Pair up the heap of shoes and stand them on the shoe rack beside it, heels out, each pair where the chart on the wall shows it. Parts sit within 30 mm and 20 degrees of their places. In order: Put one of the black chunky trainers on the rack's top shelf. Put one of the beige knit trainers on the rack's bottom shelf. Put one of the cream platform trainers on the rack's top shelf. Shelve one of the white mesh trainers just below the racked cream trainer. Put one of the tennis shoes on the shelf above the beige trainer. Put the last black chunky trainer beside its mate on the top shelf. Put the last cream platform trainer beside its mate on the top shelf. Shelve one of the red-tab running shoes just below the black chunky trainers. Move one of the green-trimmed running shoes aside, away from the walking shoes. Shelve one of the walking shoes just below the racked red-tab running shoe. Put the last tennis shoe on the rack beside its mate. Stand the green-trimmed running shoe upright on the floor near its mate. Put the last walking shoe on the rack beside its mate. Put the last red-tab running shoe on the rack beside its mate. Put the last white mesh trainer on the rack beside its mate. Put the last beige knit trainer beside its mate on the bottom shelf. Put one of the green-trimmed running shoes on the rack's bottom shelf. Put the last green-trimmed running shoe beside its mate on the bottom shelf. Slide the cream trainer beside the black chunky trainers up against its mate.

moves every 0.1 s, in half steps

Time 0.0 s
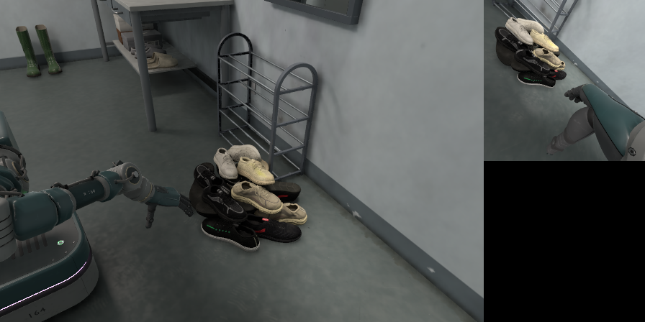C535 R446672426501600500582500558096t515488623i521606624m504606625r487607622l472604602e395597339

R498498501
Rt500499499i500502499
Rt500492497i500509496m500505498r500503499
Rt498485492i500516491m500513492r500510495l499505497
Rt499480487i500521485m500518487r500513491l499511492
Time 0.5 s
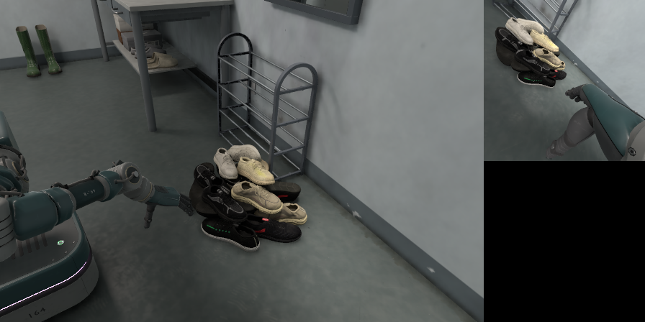C535 R446672426500600500582500558096t515483621i521609623m504609624r487609621l472605602e395597339

Rt499484487i500514488m500517486r500519485l498517485
Rt501491491i500510490m500512491r500514489l499513488
R500500500r500509493
Rt501499498i500503497l499505494
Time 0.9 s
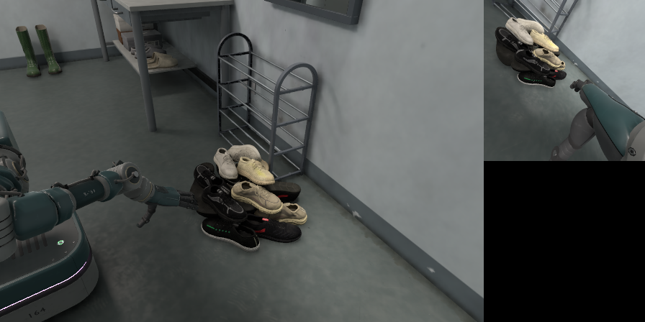C535 R446672426500600500582500558096t515464607i521629608m504630609r487629606l470622587e395597339

Rt500501501i500499501m500499501r500499501l500501498
R499502521506492495500t500506506i500492507m500493506r500493506l502493507
R503506554515478490500t500512510i500488510m500487510r500488510l502491510
R507508582523472481500t500511509i500486510m500487510r500488509
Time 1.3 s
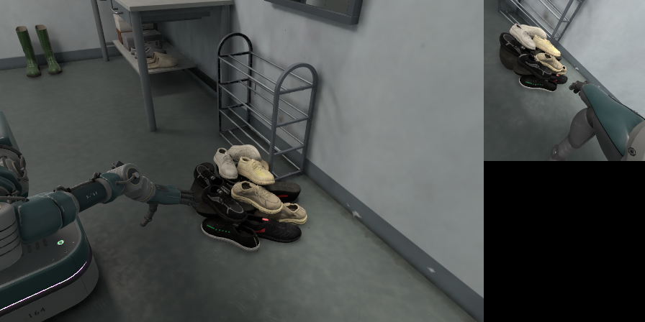C535 R447672431503600505577494563096t515470612i521622614m504623615r487623611l471618592e398602339

R512508598527474473500t500509505i500486509m500487508r500487508l501491507
R511506602527478470500t500505503i500487508m500487507r500487507l501489508
R512504598525486470500t500504502i500493504m500488505r500489505l500490507e534686529
R511502594520494468500t500504502i500493502m500495502r500496502l500495504e529664551
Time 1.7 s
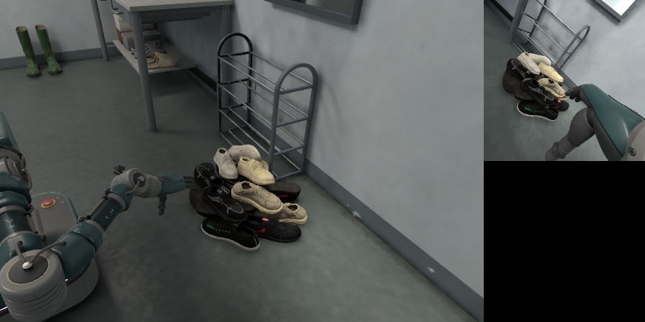C535 R450674451520595524563468571096t515480619i521607624m504606625r487607621l472606601e406637342

R513502602519500464500t500506503i500496501m500497500r500497501l500498502
R514506612520506461500t500508504m500499500r500498500l500498501
R516508621516514459500t500505502
R517508625510522458500t500505502
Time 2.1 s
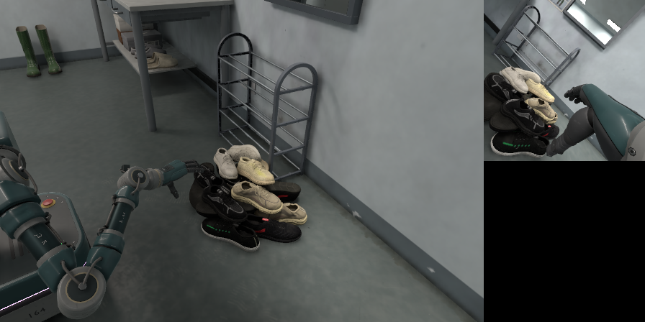C535 R455675475545582534553444564096t515487623i521603625m504604625r487604622l472602603e410672363

R518512630504530461500i500498501m500499500
R519516631498536466500t500508502i500495502m500497500
R517524633486540473500t500499500i500500501m500499500
R517530633472542481500t500499500i500502499m500501500l500499501e483516702
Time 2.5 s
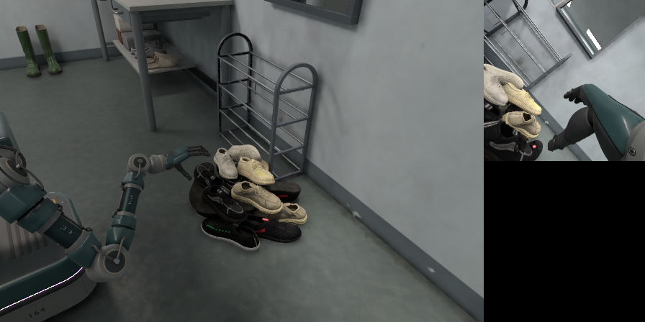C535 R461678501570569518552433552093t515493624i521600626m504602625r487604622l472602603e407692403

R514538622460538491500e498476682
R513546602449530500500l501500500e500454659
R509554572441518507500l500501500e496454622
R505558545440506512500
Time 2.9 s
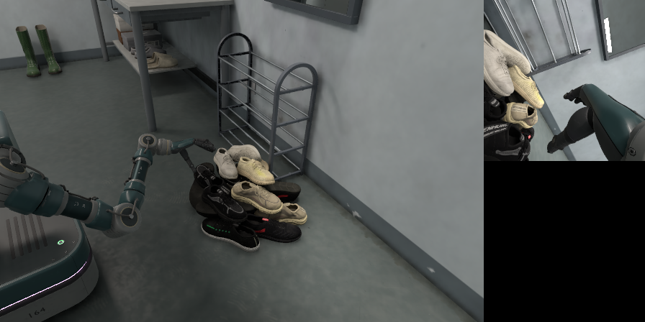C535 R464687522571567479564451560095t515491624i521599626m504603625r487604622l472602604e406685437

R504546520455500511500
R501522504478500508500
R500506500
hold
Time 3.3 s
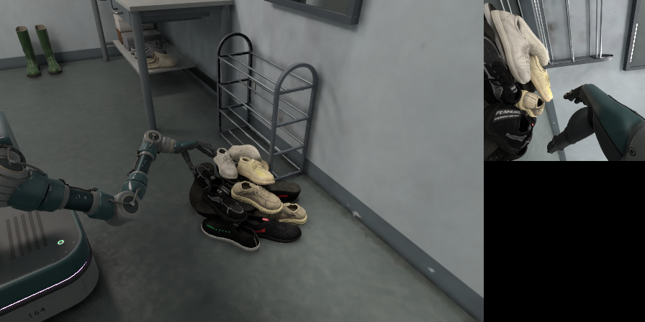C535 R464693524567565465566468568096t515490624i521599626m504603625r487604622l472603603e405682444

hold
R503512500499498508500
R508530501496494521500
R513544503493492529500
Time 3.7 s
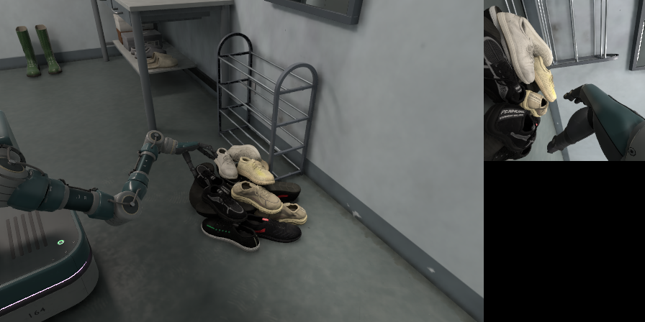C535 R465696524563569465567474569096t515490624i521599626m504603625r487604622l472603603e405682444

R513550503492492532500
R513550503494492533500
R514552499494492533500
R509538498495492525500
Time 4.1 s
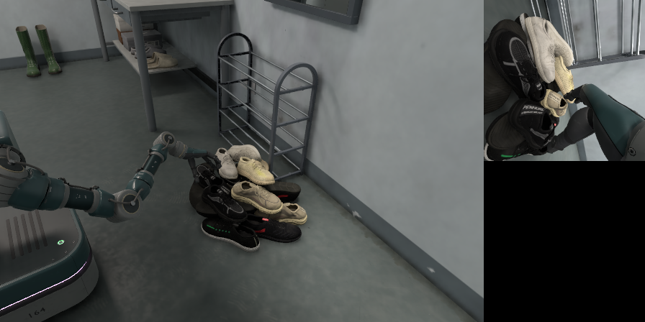C535 R467707524547581464567494574096t515490624i521599626m504603625r487604622l472603603e405681445

R503518497
hold
hold
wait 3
R497496500
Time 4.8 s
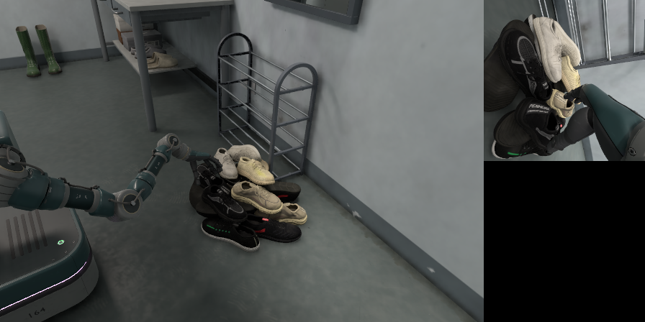C535 R468710524543583465566498575096t515490624i521599626m504603625r487604622l472603603e406680445

hold
hold
R500500500
hold
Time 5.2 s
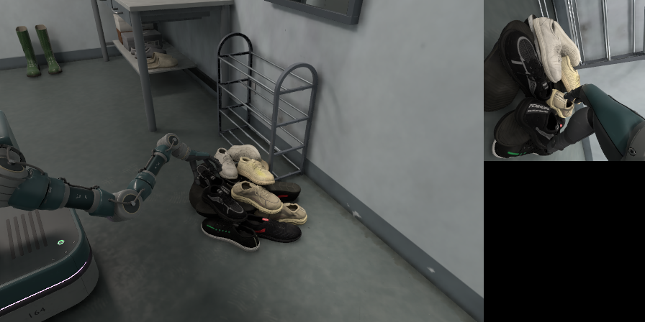C535 R467709524543583465566498575096t515490624i521599626m504603625r487604622l472603603e406680445

R502502499504500502500t500498499i500507498m500503500r500503500l500502499
R504510489518500503500t500497499
R509520480531500503500
R514528473534500504500
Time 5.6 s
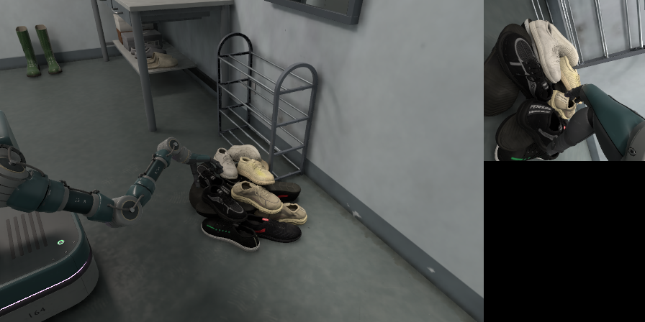C535 R468711523542586472566493575096t515488623i521605625m504606625r487606621l472604602e405684439

R514532473534500504500
R514532476531500503500e498528443
R513530481525498503500
R511528486520498502500
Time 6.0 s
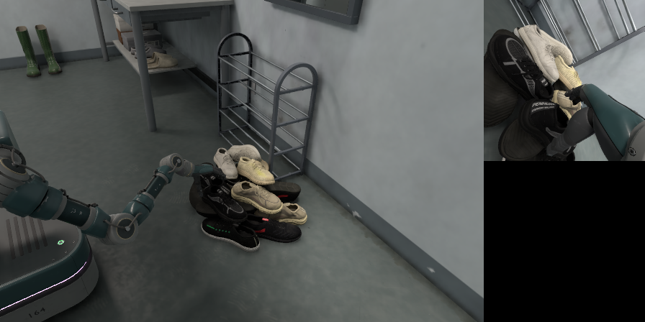C535 R471719518540591494566476571096t515487623i521606624m504606625r487607622l472605602e405690428

R511528488514500501500
R509526492
R511524494503500500500
R509524495
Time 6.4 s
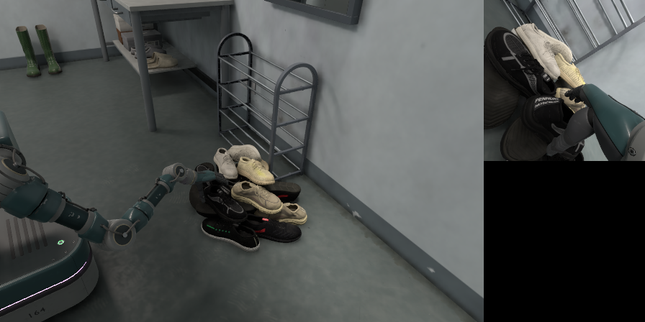C535 R474724517539592501566471570096t515487623i521606624m504606625r487607622l472605602e403692425

R510524497
R512524498
R509522498
R504512499
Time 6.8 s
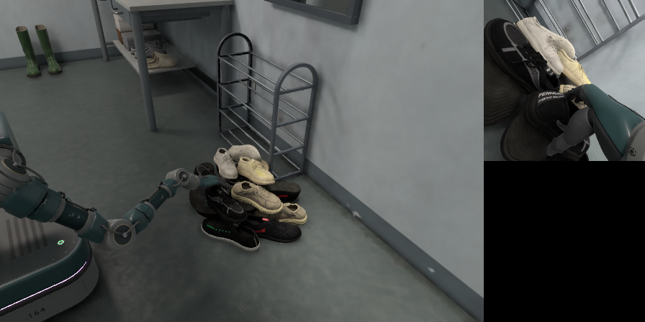C535 R476730516539592501566471570096t515487623i521606624m504606625r487607622l472605602e403692425

hold
hold
hold
Rt503513502m500491500r500493500l501494504
Rt504524503i501494502m500481501r500483503l499488506
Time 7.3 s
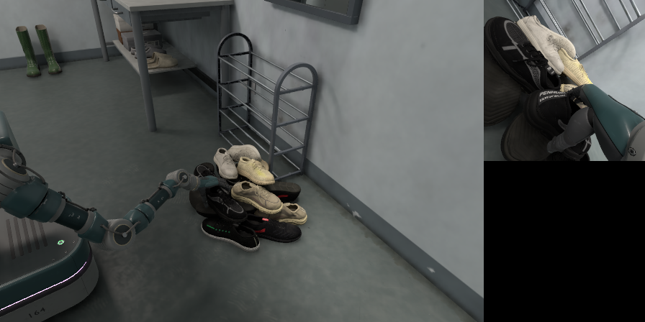C535 R476730516539592501566471570093t516495625i521606624m504600625r487602622l472600604e403692425

Rt505531502i501481505m500482501r499481502l496483507
Rt503525499i501481504m500485500r499481501l497484505
Rt504534496i500481503m500486500r500481499
Rt504540494i500481502m500486499r501482498l501493501
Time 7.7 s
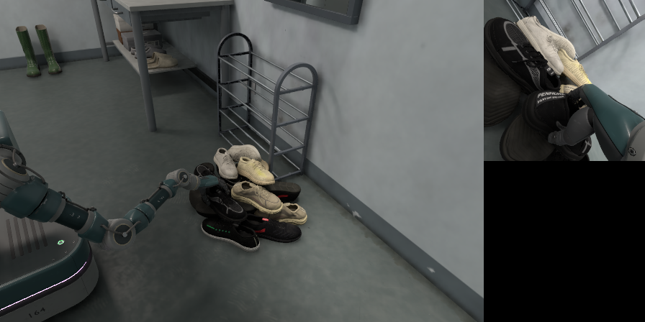C535 R476730516539592501566471570070t519503625i522593628m504583626r486583624l469582611e403692425

Rt504541494i500481502m500486499r501482497l502494500
Ri500481501m500485498r501482497l502494500
Ri500482501m500484497r501482497l502495500
Ri499481500m500484496r502482496l502493499
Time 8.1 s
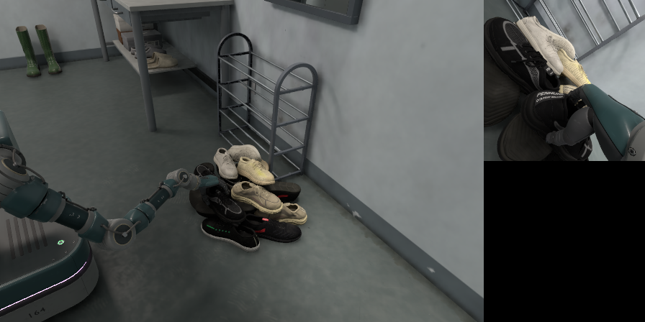C535 R477729516540592501565471570066t522502625i522586629m503579627r486579623l470577611e403692425

hold
hold
R496478498i499493499l503493499
R496452498i499492499r502485497l504490499
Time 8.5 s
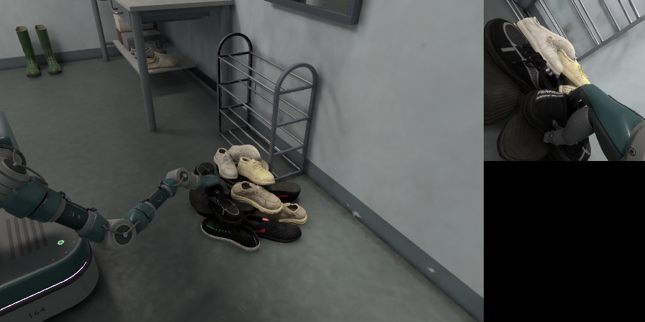C535 R476729516539592501565472570064t527501625i521582629m503577626r486576622l471573610e404692425

R500426500t494544494m501487497r502487497
R501414502t490544494m501488497l503495499
R501406502t487543494r502488497
R501410502t486543495i501493500
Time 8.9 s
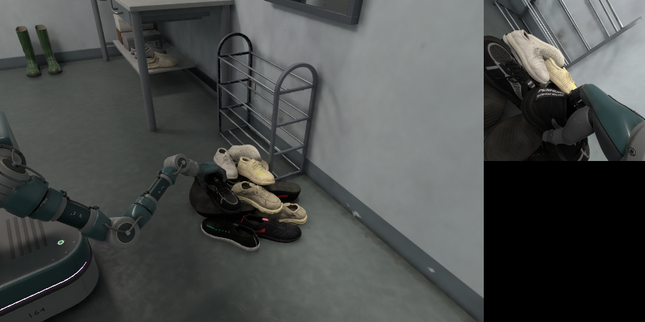C535 R476710516539592501566471570062t530502625i520581628m503576626r486574622l472570609e407689425

R502440499
R500476500
hold
R498498501499500498500
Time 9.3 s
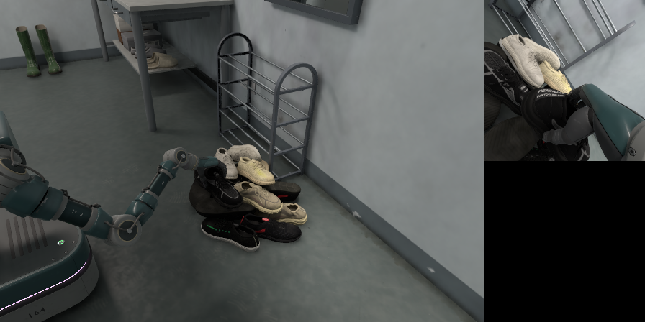C535 R476705516539592501566471570062t529501625i521581628m503576626r486575622l472570609e409688425

R500490500500496497500
R503456495504480489500e522488467
R513420484506464482500
R526394466502462483500
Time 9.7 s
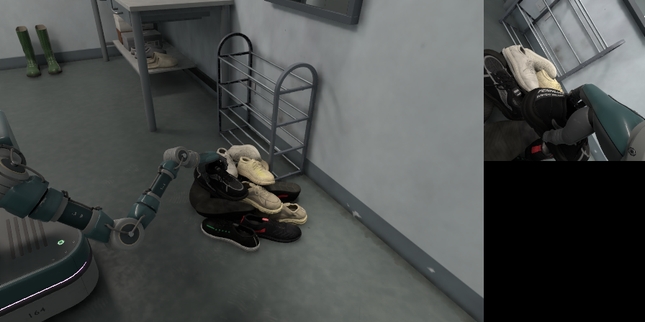C535 R478694514546588510550465579062t529501625i521581628m503576626r486575622l472570609e413685419

R538390449494470487500
R550392434488486492500
R555400428483504498500
R559406424485524504500
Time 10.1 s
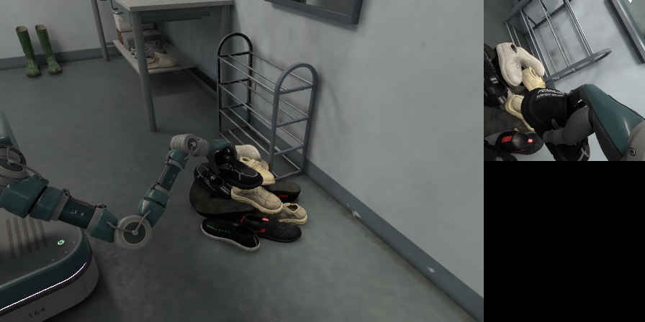C535 R488673500548587505545470584062t529501625i521581628m503576626r486575622l472570609e423673410

R559410424491540508500
R554420430499552511500
R543430445504554512500
R523456468503536507500
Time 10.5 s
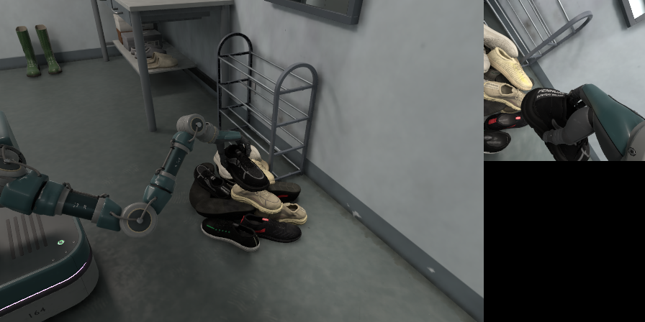C535 R499658486540591490573475564062t529501625i521581628m503576626r486575622l472570609e428664413

R507482489
hold
hold
hold
B499497503
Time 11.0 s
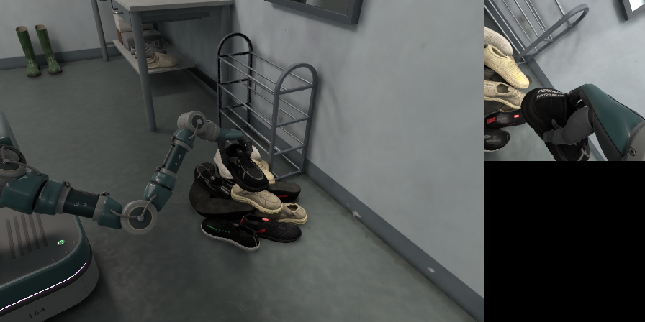C535 R499658485539591489575476562062t529501625i521581628m503576626r486575622l472570609e429662414

B499491508
B498483515
B497475521
R499496498 B496469527
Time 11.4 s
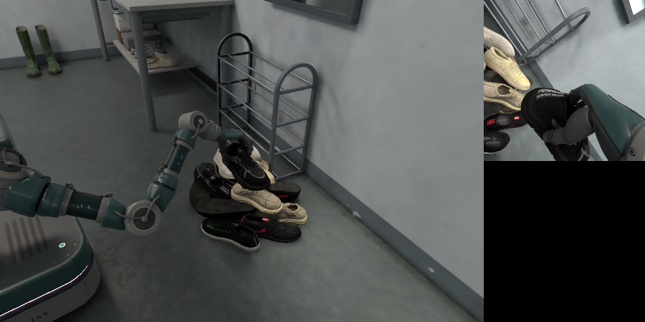C535 R499658487539591491572476565062t529501625i521581628m503576626r486575622l472570609e432662413

B495463532
B495457537
B494451541
B494447546
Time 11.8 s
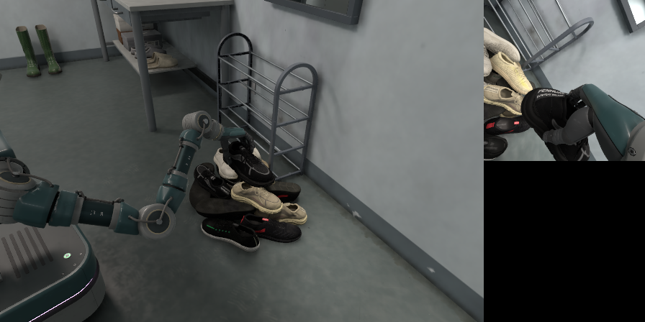C535 R501658490540591495565476572062t529501625i521581628m503576626r486575622l472570609e442662410

B494443550
B494439553
B494435555
B494433558
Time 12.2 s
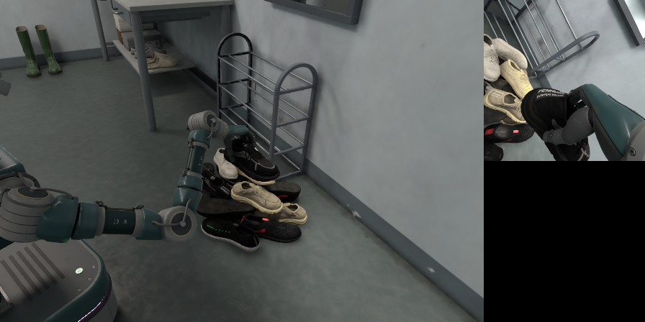C535 R503658495541591500555476580062t529501625i521581628m503576626r486575622l472570609e457662407

B494431560
B493430560
B493430560
B493431560
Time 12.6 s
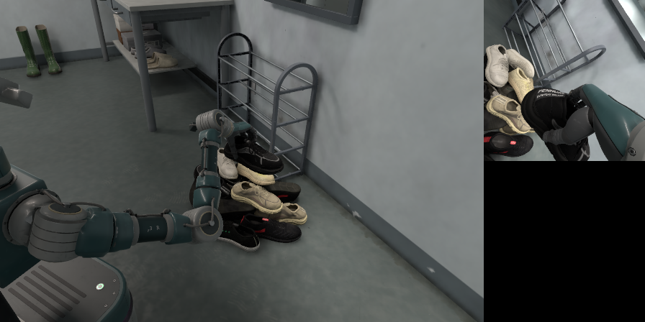C535 R504658503540591508538476589062t529501625i521581628m503576626r486575622l472570609e475662407

B494432559
B494434557
B494437555
B494440552
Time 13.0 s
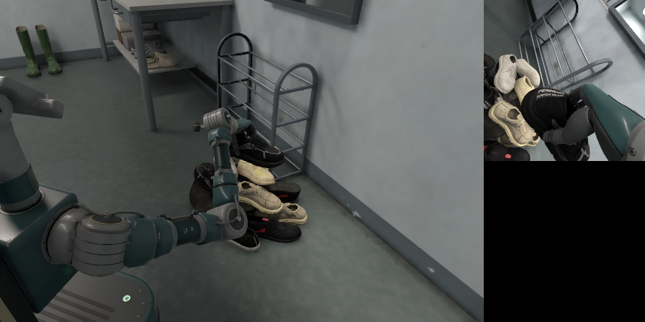C535 R504658510538591515523476594062t529501625i521581628m503576626r486575622l472570609e491662411

B494444548
B494449544
B495454540
B495459536
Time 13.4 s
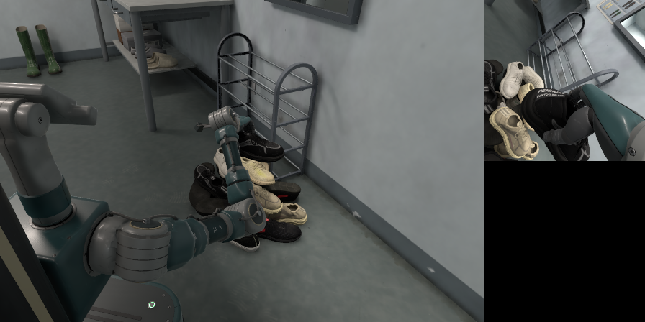C535 R504658514536591519511476596062t529501625i521581628m503576626r486575622l472570609e503662415

B496465530
B496472525
B497479518
B498486513
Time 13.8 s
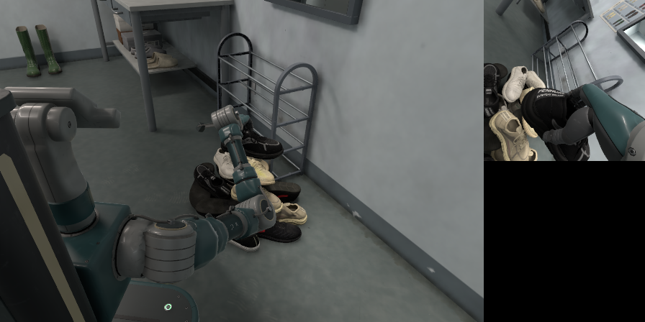C535 R503658518534591522503476597062t529501625i521581628m503576626r486575622l472570609e510662418

B499493506
B500496504
B499493506
B499486512
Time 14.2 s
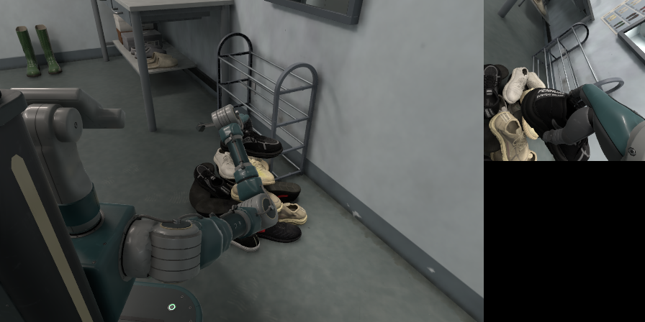C535 R502657518534591523501476597062t529501625i521581628m503576626r486575622l472570609e512662419

B499478518
B499471524
B498465530
B498459536
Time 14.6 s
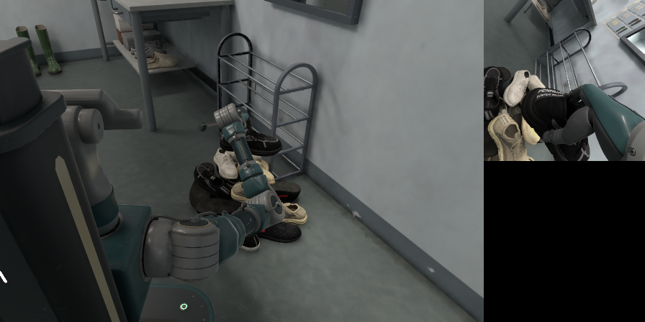C535 R502658522532591525495476597062t529501625i521581628m503576626r486575622l472570609e518662423

B498453541
B499448545
B499443549
B499440552
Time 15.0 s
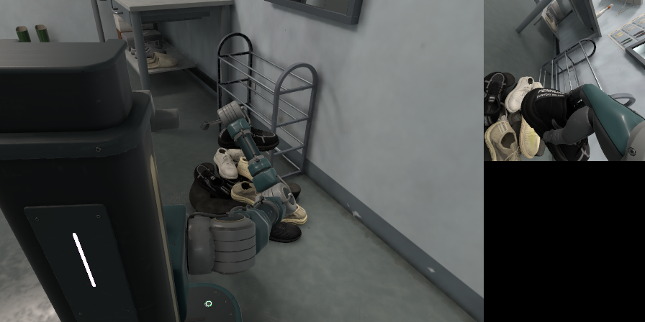C535 R499658528528591529482476595062t529501625i521581628m503576626r486575622l472570609e528662432

B498437555
B498434557
B499432559
B499431560
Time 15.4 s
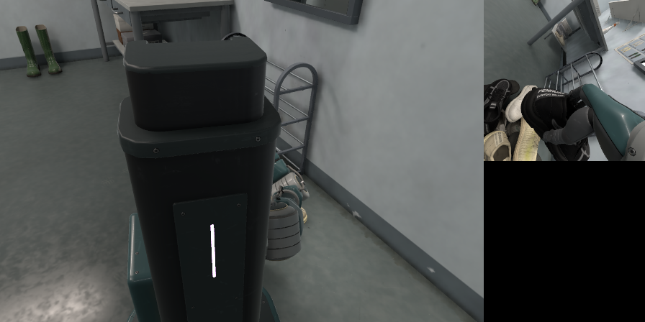C535 R496657534524591533469475592062t529501625i521581628m503576626r486575622l472570609e539662446

B499431560
B499431560
R499496498 B499432559
B499434557
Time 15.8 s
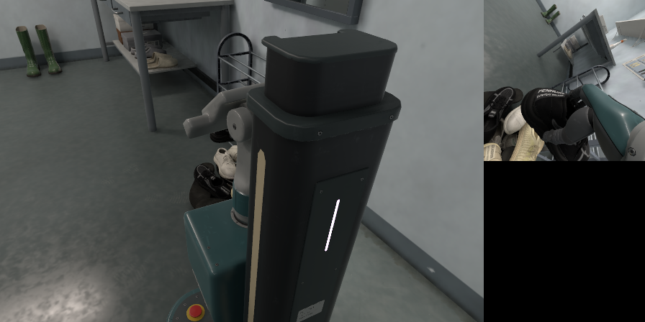C535 R489658543517591537451476584062t529501625i521581628m503576626r486575622l472570609e548662462

B499437554
B499440551
B498444548
B498449545
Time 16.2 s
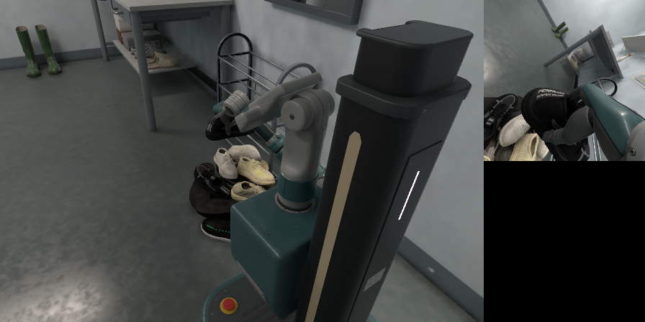C535 R484658548511591539439476575062t529501625i521581628m503576626r486575622l472570609e554662478

B498455540
B499461535
B499466529
B499473524
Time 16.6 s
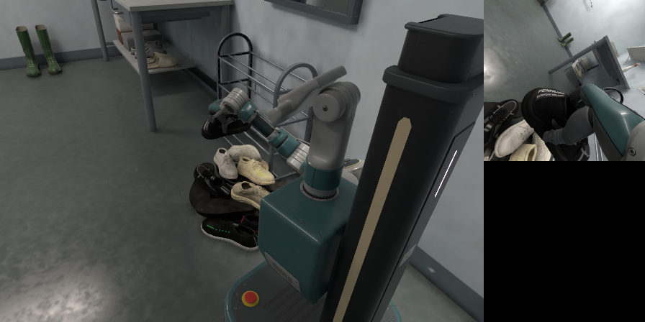C535 R479658551507591540432476569062t529501625i521581628m503576626r486575622l472570609e557662489

B498480518
B499487511
B499494505
hold
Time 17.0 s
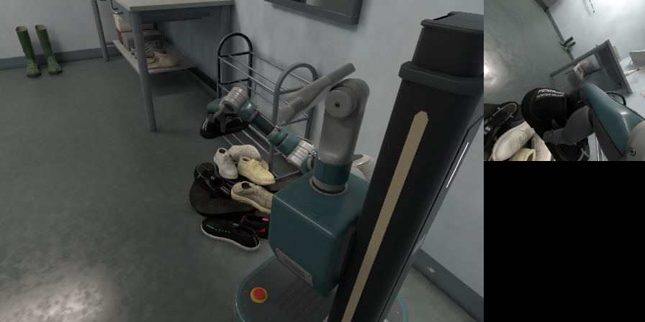C535 R477658552506591540429476566062t529501625i521581628m503576626r486575622l472570609e557662492

hold
hold
hold
R507472512499488493500
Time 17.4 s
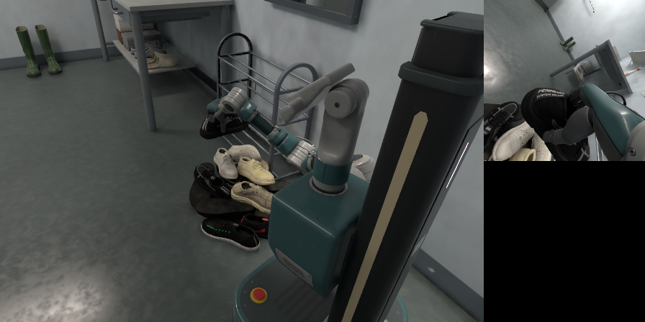C535 R477658552506591540429476566062t529501625i521581628m503576626r486575622l472570609e557662492

R513446526500476487500
R519422536500474484500
R518414542499478483500
R521404545499486483500
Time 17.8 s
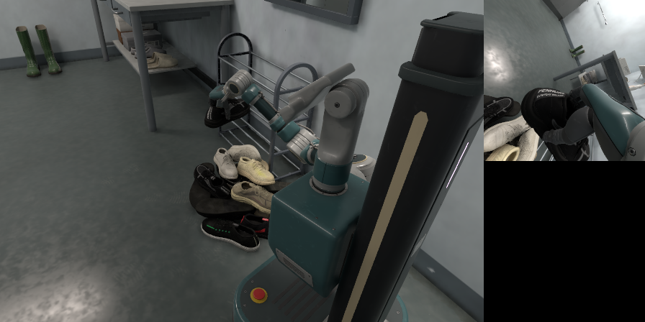C535 R481644559509591540417484553062t529501625i521581628m503576626r486575622l472570609e556650496

R520404543499494486500
R521406545498502488500
R522408546501506492500
R527412550503514495500
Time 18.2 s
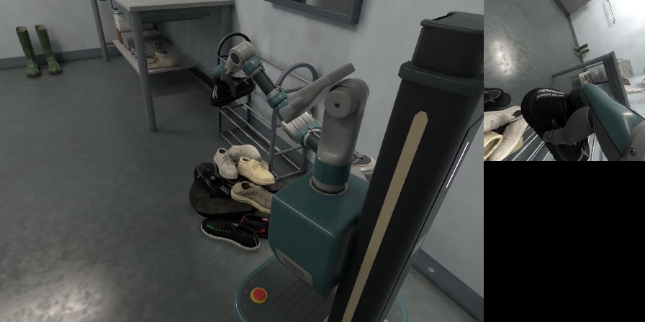C535 R486625569516591538415493553062t529501625i521581628m503576626r486575622l472570609e549631498

R532416552506520501500
R539430551506526508500
R543448547507530512500
R545474543510530515500
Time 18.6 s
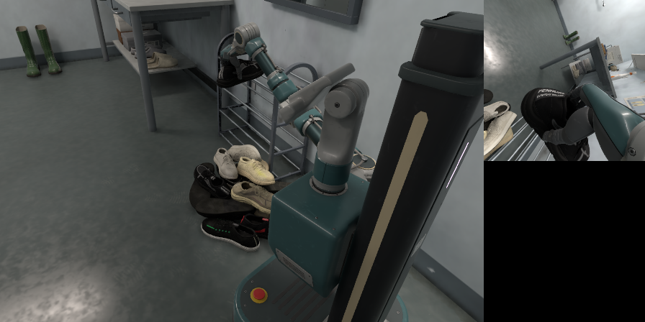C535 R494611580519591537426488567062t529501625i521581628m503576626r486575622l472570609e547616497

R540490534511526517500
R525498518508516509500
hold
R500496497
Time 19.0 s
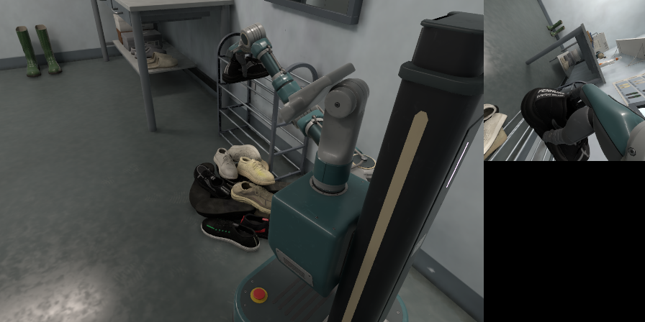C535 R500610585517591539436480574062t529501625i521581628m503576626r486575622l472570609e550618498

hold
R506498501
R531502513500500500500
R562510529
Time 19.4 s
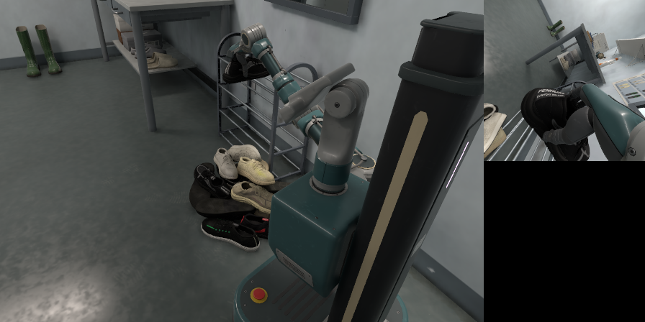C535 R502611586517590539436480574062t529501625i521581628m503576626r486575622l472570609e552619498

R581518540499500498500
R582522541499500498500
R581522543
R581522543
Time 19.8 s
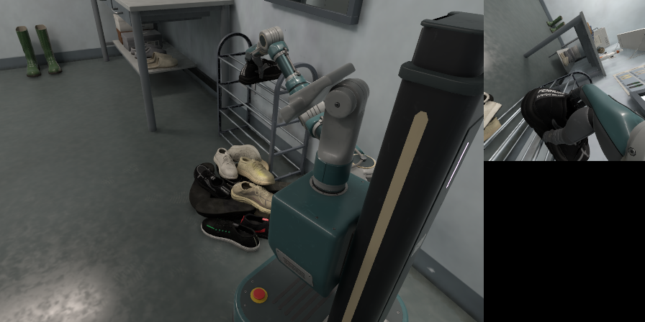C535 R519616595517591538436480575062t529501625i521581628m503576626r486575622l472570609e561621501

R575518539
R571514537
R561508531
R551502525500500500500
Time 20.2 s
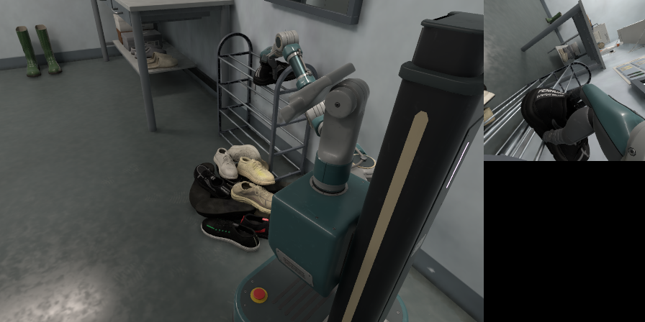C535 R535620603517591538437480575062t529501625i521581628m503576626r486575622l472570609e567620501

R539502520
R530504515498500501500
R519510508498500504500
R508516501499500506500
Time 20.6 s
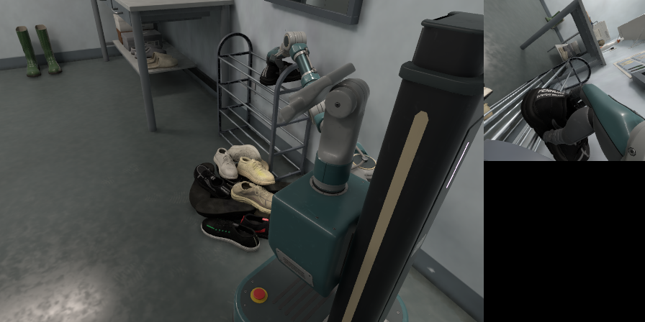C535 R541621607516592537437480575062t529501625i521581628m503576626r486575622l472570609e568617501

R503512497500500503500
hold
hold
hold
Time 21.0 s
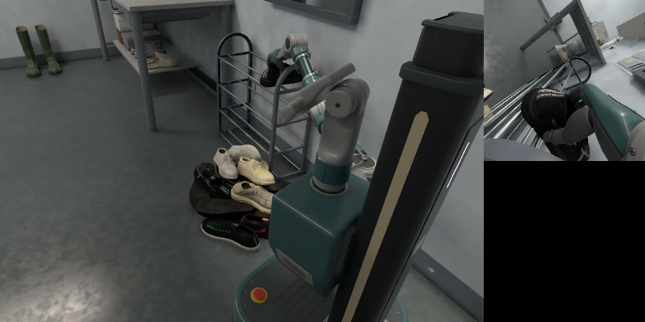C535 R541623607514592537437479575062t529501625i521581628m503576626r486575622l472570609e569619502

Rt484494500i500510500m500515500r499516500l502511500
Rt483492500i500514499m500516501r500518501l506508500
Rt487494499i500517498m500517501r501519500l506507500
R500500497498500501500t496492497i500504499m500508499r501511499l505504500
